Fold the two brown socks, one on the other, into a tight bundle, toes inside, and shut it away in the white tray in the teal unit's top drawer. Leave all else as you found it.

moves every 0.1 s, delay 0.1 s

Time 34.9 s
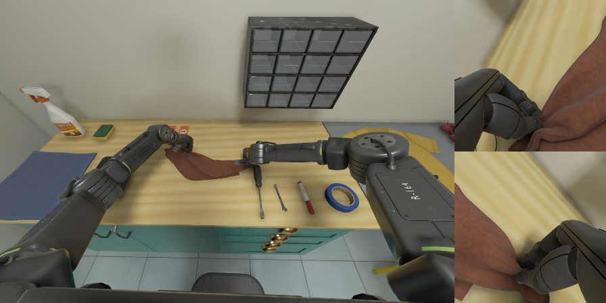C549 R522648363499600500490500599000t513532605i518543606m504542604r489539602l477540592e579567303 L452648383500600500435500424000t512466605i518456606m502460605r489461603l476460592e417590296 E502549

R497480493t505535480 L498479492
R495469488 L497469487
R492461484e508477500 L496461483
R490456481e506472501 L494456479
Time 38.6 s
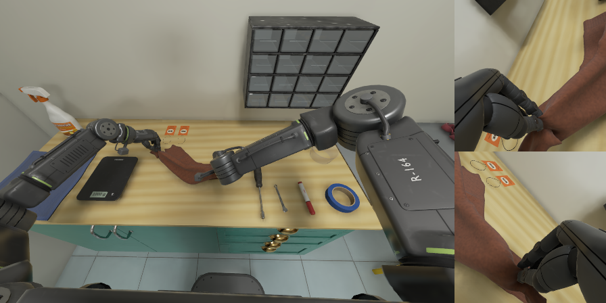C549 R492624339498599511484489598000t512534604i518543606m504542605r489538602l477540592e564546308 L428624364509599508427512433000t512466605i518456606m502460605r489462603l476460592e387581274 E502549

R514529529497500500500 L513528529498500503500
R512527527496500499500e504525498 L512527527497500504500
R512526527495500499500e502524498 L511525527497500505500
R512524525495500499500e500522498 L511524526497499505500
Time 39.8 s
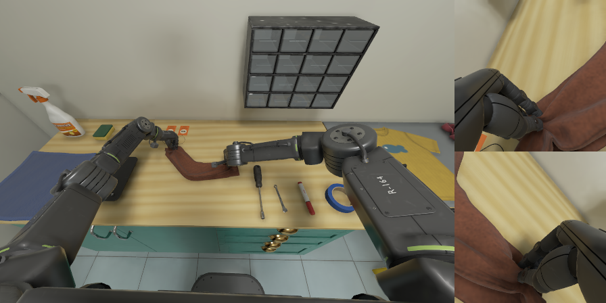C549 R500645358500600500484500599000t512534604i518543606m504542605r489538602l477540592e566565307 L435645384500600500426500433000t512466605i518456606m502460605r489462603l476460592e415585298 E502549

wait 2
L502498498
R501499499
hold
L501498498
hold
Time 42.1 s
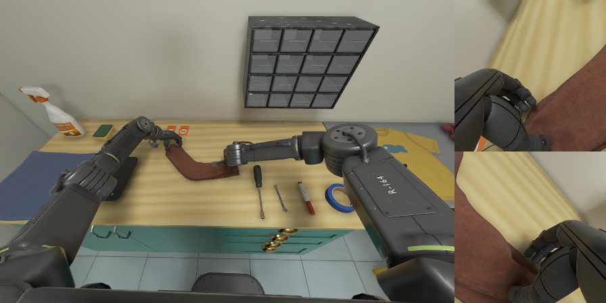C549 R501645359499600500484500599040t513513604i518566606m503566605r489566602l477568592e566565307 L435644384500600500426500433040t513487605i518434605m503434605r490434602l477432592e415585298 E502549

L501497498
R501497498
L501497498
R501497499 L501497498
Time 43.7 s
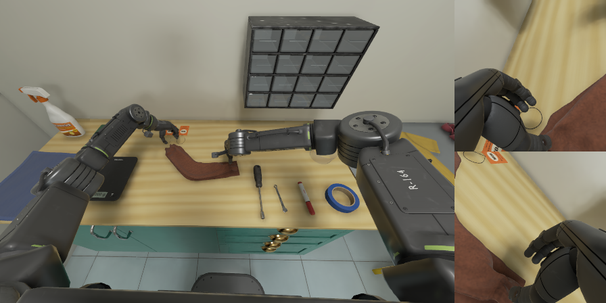C549 R502631358499600500484500599040t513513604i518566606m503566605r489566602l477568592e570557307 L434631385500600500426500433040t513487605i518434605m503434605r490434602l477432592e410581297 E502549

hold
R501499498 Lt500498500i500501500m500501500r500502500l500501500
R507498497499499501500e505495499 L500501498500498500500t500496500i500502500l500502500
R516495494499497502500 L497505499500495500500t500499500i500501500r500501500l501500500
R533491490497494505500 L494511501500491500500i500501500m500501500l500501500
R551487485496490508500 L491516502500487500500i500501500m500501500l500501500
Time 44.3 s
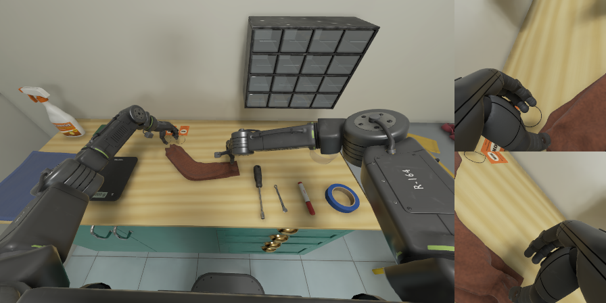C549 R504631357498600499482501598040t513513604i518566606m503566605r489566602l477568592e572556306 L434632385500600500428500430037t513485605i518436605m503435605r490436602l477433592e410581296 E502549

R565484481495488511500e571484468 L491520502500487501500m500501500e503504500
R573482479495486512500e572480459 L494523500500490501500e506506501
R576482477494485513500 L496523499t500499500
R576481477494485513500 L498523499
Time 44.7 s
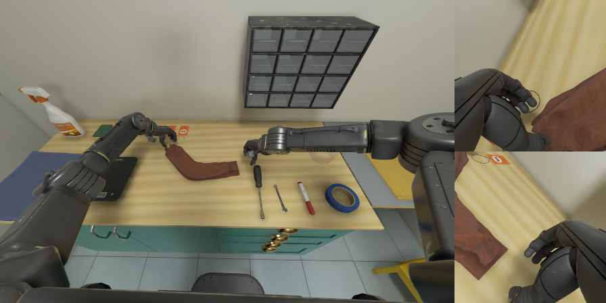C549 R525625351487599493468503595040t513513604i518566606m503565605r489566602l477568592e593551297 L430639386500600499438499421037t513486605i518436605m503436605r490436602l477434592e409583296 E502549

R576481478494485513500 L500520499501499500500
R575481479494485513500 L500517499
R574481480494485514500 L501513498
R571481479495485514500 L501509498
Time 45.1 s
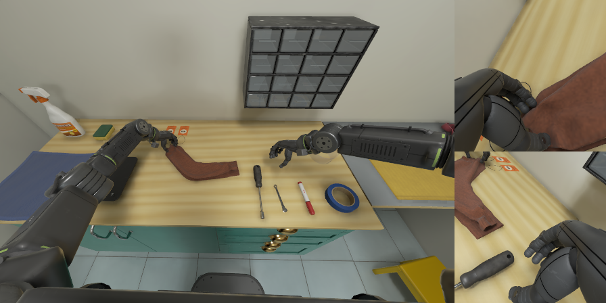C549 R550620344475595482452504587040t513513604i518566606m503565605r489566602l477568592e613547279 L430646386500600500439500421036t513485605i518436605m503436605r490436602l477434592e413585296 E502549

R560483482496487512500
R545487486497490509500 L500502498
R526492492498494505500
Lt501500500
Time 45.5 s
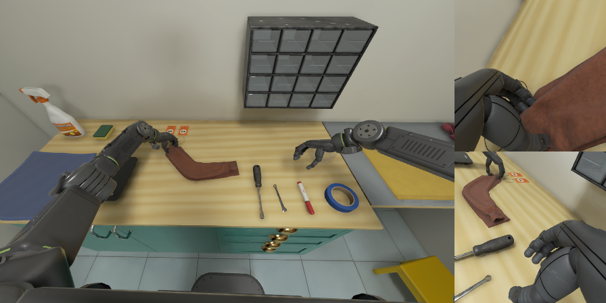C549 R569614338466590474440500580040t513513604i518566606m503565605r489566602l477568592e621553265 L430648386500600500439500420036t512485605i518436605m503436605r490436602l477434592e414586297 E502549

R503499498
hold
Lt501500500
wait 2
R499499500
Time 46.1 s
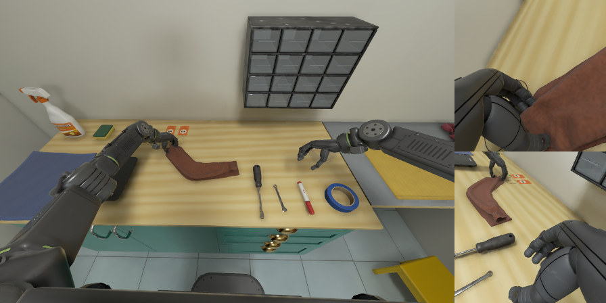C549 R571614337465590473439500579040t513513604i518566606m503565605r489566602l477568592e622554264 L430648386499600500439500420036t512485604i518436605m503436605r490436602l477434592e414586297 E502549

R498499500
hold
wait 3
Lt501497500i500503500m500503500r500503500l500502500
Lt500495500i500505500m500505500r500506500l500505500
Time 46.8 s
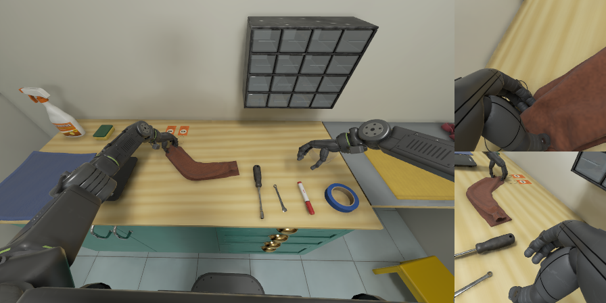C549 R571614338465590473439500579040t513513604i518566606m503565605r489566602l477568592e622554264 L430648386499600500439500420036t512485604i518437605m503436605r490436602l477434592e414586297 E502549

Li500505500m500505500
Lt500495500i500506500m500505500r500506500l500505500
Lt500495500i500506500m500505500r500506500l500505500
Li500506500m500505500r500506500l500505500
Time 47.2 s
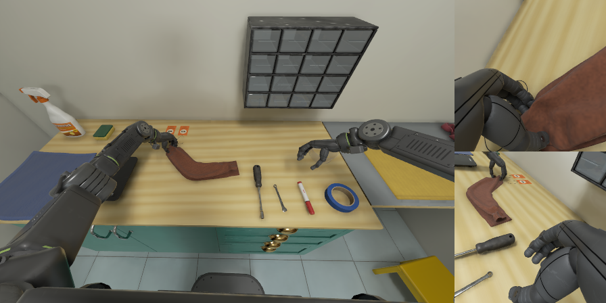C549 R571614338465590473439500579040t513513604i518566606m503565605r489566602l477568592e622554264 L430648386499600500439500420027t512482605i518443606m503443605r490443603l477440592e414586297 E502549

Lt500495500i500506500m500505500r500506500l500505500
Lt501494500i500506500m500505500r500506500l500505500
Lt501494500i500506500m500505500r500506500l500506500
Lt500493500i500507500m500505500r500506500l500506500
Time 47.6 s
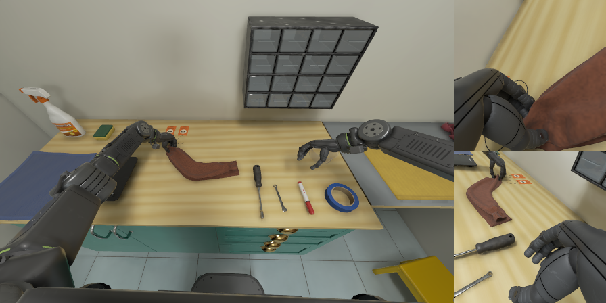C549 R571614338465590473439500579040t513513604i518566606m503565605r489566602l477568592e622554264 L430648386499600500439500420017t512479605i518450606m503449605r490451603l476447592e414586297 E502549

Lt500493500i500507500m500505500r500506499l501506500
Lt500492500i500507499m500505500r500506499l501506500
Lt500492499i500507498m500505500r500506500l500506500
Lt501491499m500505500l500506500
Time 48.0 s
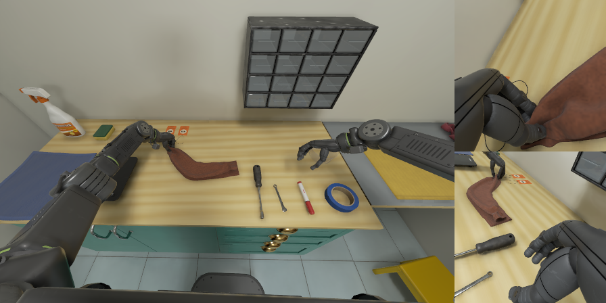C549 R571614338465590473439500579040t513513604i518566606m503565605r489566602l477568592e622554264 L430648386499600500439500420005t512474606i518458605m503455606r490458602l477454592e414586298 E502549

Lt501493499m500506500r500503500l500505500
Lm500501499
Lt502480493i499510496m500504497
Lt504468485i497516492m501508495
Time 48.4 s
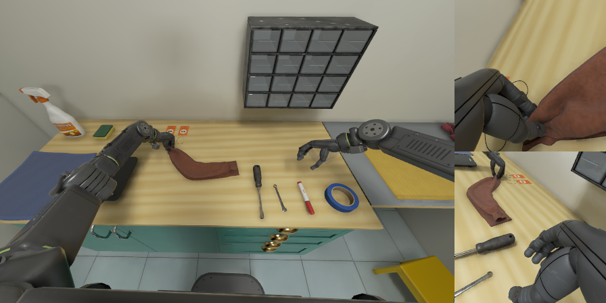C549 R571614338465590473439500579040t513513604i518566606m503565605r489566602l477568592e622554264 L430648386499600500439500420001t512472606i518459605m503458606r490461602l477460592e414586298 E502549

Lt506461478i496520489m501511494
hold
L500501498
L501497498t506462479
L502492496501499500500
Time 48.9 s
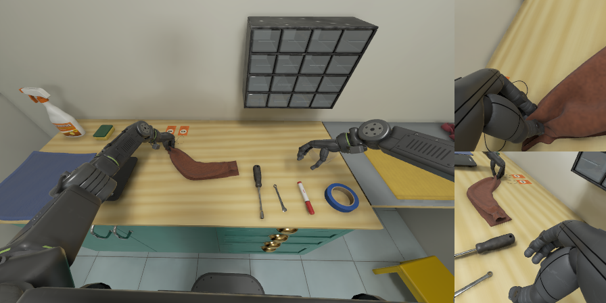C549 R571614338465590473439500579040t513513604i518566606m503565605r489566602l477568592e622554264 L430648386500600500439500420000t512471605i518459605m504459605r490461602l477460592e414586297 E502549

L506482492502496501500
L510474486504493502500
L517468479506490503500
L523467474507487503500
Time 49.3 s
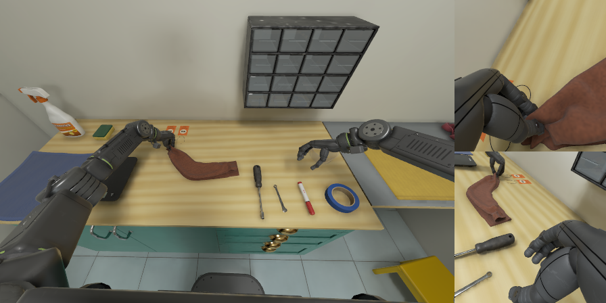C549 R571614337465590473439500579040t513513604i518566606m503565605r489566602l477568592e622554263 L432643384498600502443500418000t511470605i518459605m504459605r490461602l477460592e408586293 E502549

L527470471508484504500
L529475470509482505500
L529483471509482506500
L527489473510481507500
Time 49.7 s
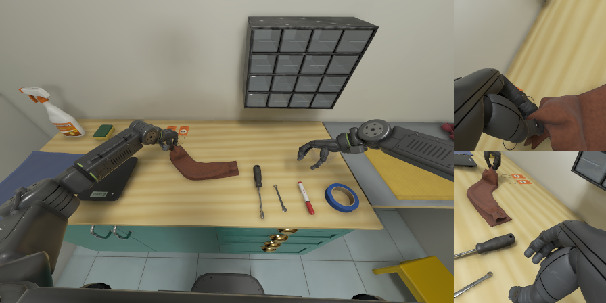C549 R571614338465590473439500579040t513513604i518566606m503565605r489566602l477568592e622554264 L440633376491599510457506410000t511470605i518459605m504458605r490462602l477460592e397585285 E502549

L526494474509481508500
L526497474509481508500
L527502473509481509500
L530506473508482508500e524517509
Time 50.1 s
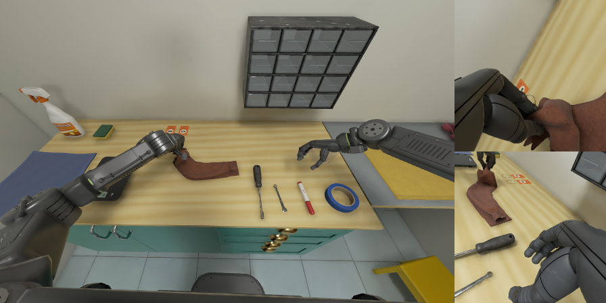C549 R571614338465590473439500579040t513513604i518566606m503565605r489566602l477568592e622554264 L448631367479596518477513404000t511470605i518459605m504458605r490462602l477460592e399591282 E502549

L531508477506487507500e516486526
L526508482503491504500e510448545
L516509486502494504500e511416556
L503510489501493504500e522410554
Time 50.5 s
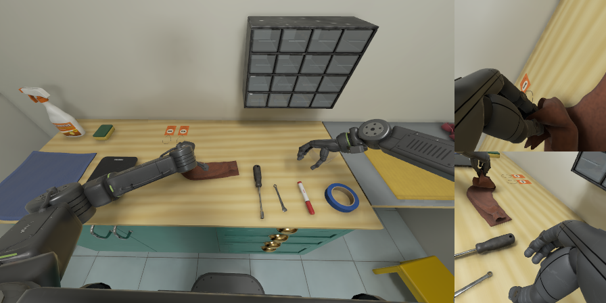C549 R571614338465590473439500579040t513513604i518566606m503565605r489566602l477568592e622554264 L459633359469593522492520402000t511470605i518459605m504458605r490462602l477460592e404588289 E502549

L498508490501492504500e531421544
L500509489501492504500e544438536
L506512486500493504500e554454530
L508512488500495504500e549468522
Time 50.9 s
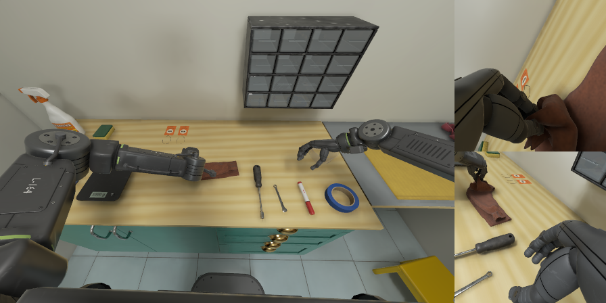C549 R571614337465590473439500579040t513513604i518566606m503565605r489566602l477568592e622554264 L461636355464591521499522403000t511470605i518459605m504458605r490462602l477460592e413562305 E502549

L507510491500496503500e538481514
L504506495e523492507
hold
hold
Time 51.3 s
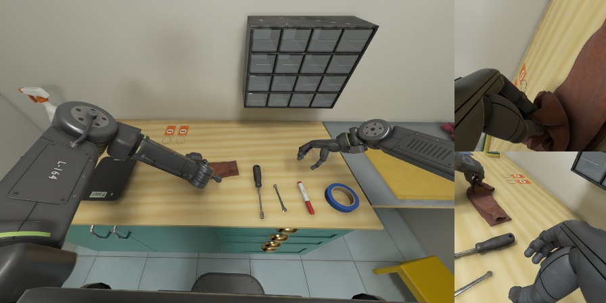C549 R570614337465590473439500579040t513513604i518566606m503565605r489566602l477568592e621554264 L463640352459589520502523403000t511470605i518459605m504458605r490462602l477460592e427554311 E502549

L499500498
hold
hold
hold
hold
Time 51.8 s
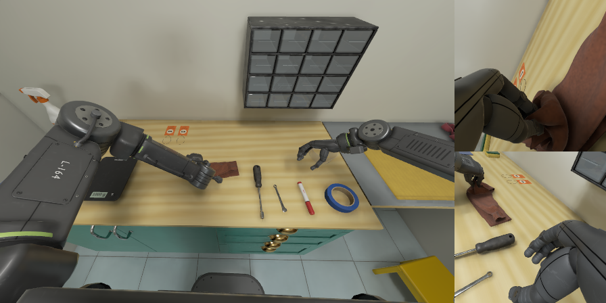C549 R570614337465590473439500579040t513513604i518566606m503565605r489566602l477568592e622554264 L463641352459589520503523403000t511470605i518459605m504458605r490462602l477460592e428554311 E502549

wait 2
L499499499t506467482i498517491m500507495r499498500l499498500
L499498499t504486493i500500498m499494499r499491501l498490501
Lt502510500i500481501m499481501r499477501l498476501
L499498499t501521500i500479500m499480500r499474501l500476500
L499498499t501525501i499477499r501484499
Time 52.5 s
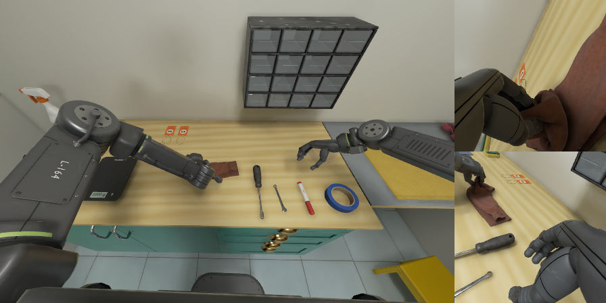C549 R570614337465590473439500579040t513513604i518566606m503565605r489566602l477568592e622554264 L463640352459589520503523403011t512471604i518449606m503446606r488446603l474444594e427554311 E502549

L499498499t500514500i500487499m500490499r501492499l501491499
L499497499t500504500i500495500m500494500r501496499l502495499
hold
L499497499
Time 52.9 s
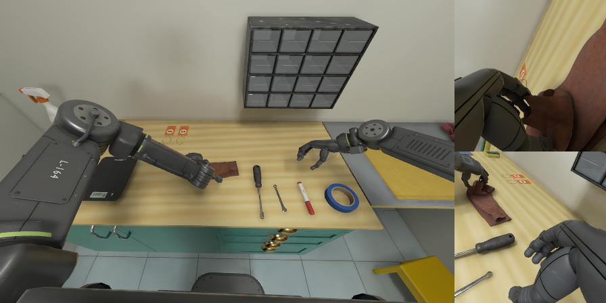C549 R570614337465590473439500579040t513513604i518566606m503565605r489566602l477568592e622554264 L463640352459589520503523403044t513489604i518432605m503433605r489433602l476431592e427553311 E502549

L499497499
L499494499499500498500
L499489499499499496500
L498479499497499493500e488483496
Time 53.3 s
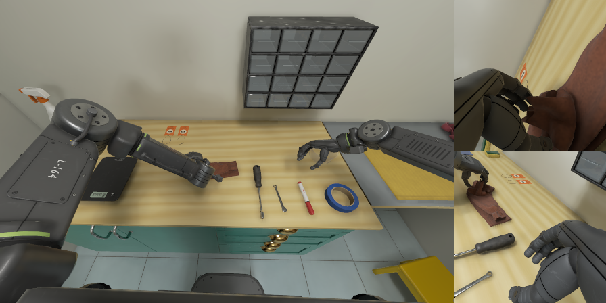C549 R570614337465590473439500579040t513513604i518566606m503565605r489566602l477568592e622554264 L463638352460590519503522403044t513489604i518433605m503432605r489432602l477430592e427553311 E502549

Re499498503 L499472500496498490500e483477494
L508471501495499488500
L518477502494499487500
L533489504494499487500
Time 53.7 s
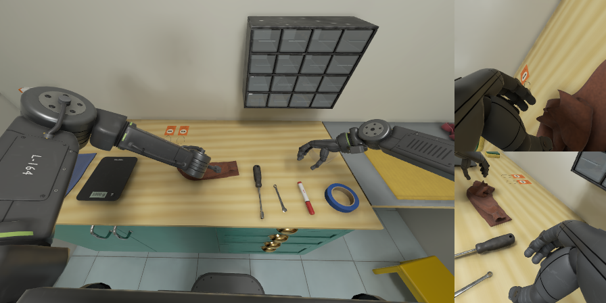C549 R570614337465590473439500579040t513513604i518566606m503565605r489566602l477568592e622553264 L465630352470594514507517402044t513489604i518433605m503432605r489432602l477430592e422546309 E502549

L546499506494498487500e521506507
L556506507495498487500e532513510
L560509507495499488500e538515510
L560510506495499488500e538519509
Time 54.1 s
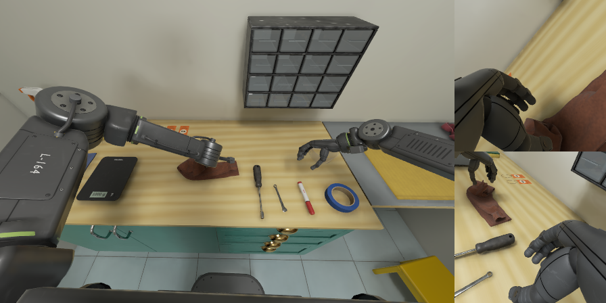C549 R571614338465590473439500579040t513513604i518566606m503565605r489566602l477568592e622553264 L481630354484599507511509401044t513489604i518433605m503432605r489432602l477430592e427546311 E502549

L556512506495499488500e537520506
L546517505496499490500
L534523503497499492500
L520529501e517531499
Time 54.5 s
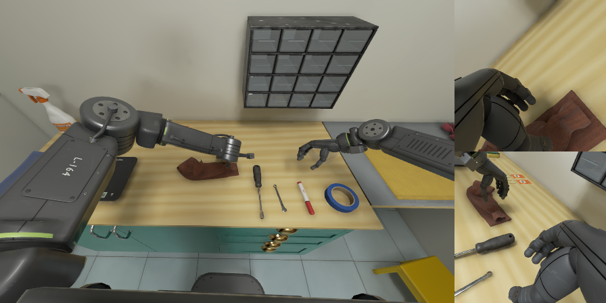C549 R570614337465590473439500579040t513513604i518566606m503565605r489566602l477568592e621553264 L500635356496600500513501401044t513489604i518433605m503432605r489432602l477430592e439553313 E502549

L509531500500500497500e508534497
L501529499e505530497
L498524499e504522497
L498517499e505514498
